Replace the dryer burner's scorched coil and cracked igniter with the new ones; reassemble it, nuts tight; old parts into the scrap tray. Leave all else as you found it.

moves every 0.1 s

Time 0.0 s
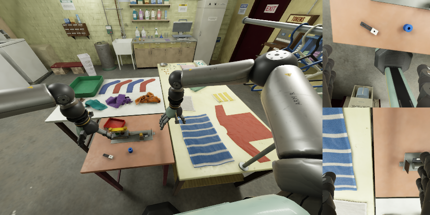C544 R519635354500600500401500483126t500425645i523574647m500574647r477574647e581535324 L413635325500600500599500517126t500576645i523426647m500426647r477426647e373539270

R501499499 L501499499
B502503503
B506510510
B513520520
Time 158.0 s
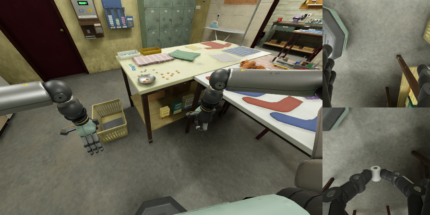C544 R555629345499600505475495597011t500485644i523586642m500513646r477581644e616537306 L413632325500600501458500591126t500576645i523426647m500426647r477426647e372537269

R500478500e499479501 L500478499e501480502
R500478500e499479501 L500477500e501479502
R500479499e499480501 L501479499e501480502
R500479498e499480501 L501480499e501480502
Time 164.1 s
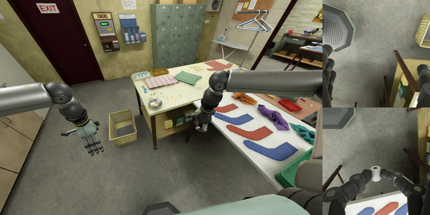C544 R555630344499600505475495597011t500485644i523586642m500513646r477581644e617537305 L414634325500600500459500591126t500576645i523426647m500426647r477426647e373537268

B458489529
B456489531
B452488533
B450487535
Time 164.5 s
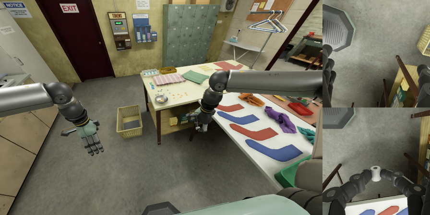C544 R555630345499600505475495597011t500485644i523586642m500513646r477581644e617537305 L414633325500600501459500591126t500576645i523426647m500426647r477426647e372537269

B446486538
B444485540
B440484542
B438483544
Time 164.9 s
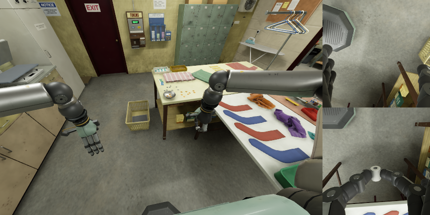C544 R555630344499600504475495597011t500485644i523586642m500513646r477581644e617537305 L414634325500600500459500591126t500576645i523426647m500426647r477426647e373537268

B436483545
B435482546
B432481548
B432481548
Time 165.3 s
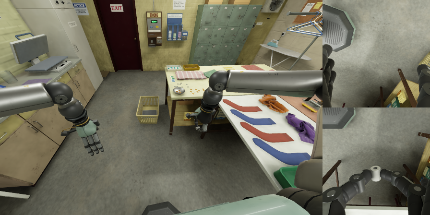C544 R555630345499600505475495597011t500485644i523586642m500513646r477581644e617537306 L414633325500600501459500591126t500576645i523426647m500426647r477426647e373537269

B429481551
B430481550
B428480551
B426479552
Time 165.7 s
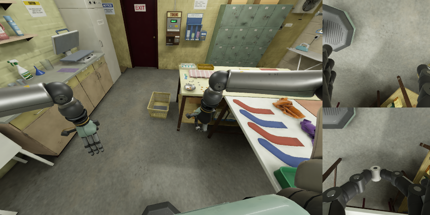C544 R555630345499600504475496597011t500485644i523586642m500513646r477581644e617537305 L414634325500600500459500591126t500576645i523426647m500426647r477426647e373537268

B428480551
B426480552
B426480552
B428480551
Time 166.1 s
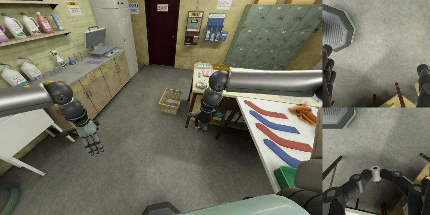C544 R555630345499600505475495597011t500485644i523586642m500513646r477581644e617537306 L414633325500600501459500591126t500576645i523426647m500426647r477426647e373537269

B428480551
B428480551
B429481550
B431481549
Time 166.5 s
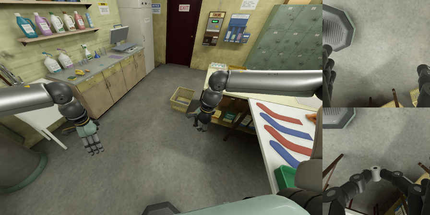C544 R555630345499600505475495597011t500485644i523586642m500513646r477581644e616537306 L414633325500600501459500591126t500576645i523426647m500426647r477426647e373537269

B431481549
B433481547
B436483545
B439484544
